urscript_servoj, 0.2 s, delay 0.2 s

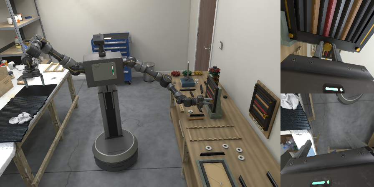R joints -5 140 7 97 -81 49 107, 379 -537 1279, 0 0 -100, 0 100 0, 110. L joints 33 58 -57 43 39 -55 -8, 480 908 958, 18 98 0, 0 0 100, 26. Torso joints 768. Base. Camera 1985 33 2001, -86 13 -49, 18 98 -5
servoj([-0.0934, 2.4388, 0.1206, 1.6942, -1.4053, 0.8515, 1.8682]) # right
rq_move(0) # right
servoj([0.5684, 1.0165, -0.9914, 0.7569, 0.6816, -0.9516, -0.1421]) # left
rq_move(194) # left
set_torso([0.768])
set_base([0.000, 0.000, 0.0000])

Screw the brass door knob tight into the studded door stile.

servoj([0.5769, 1.0154, -0.9965, 0.7460, 0.6723, -0.9473, -0.1509]) # left
rq_move(254) # left
set_base([0.000, 0.000, -0.0003])
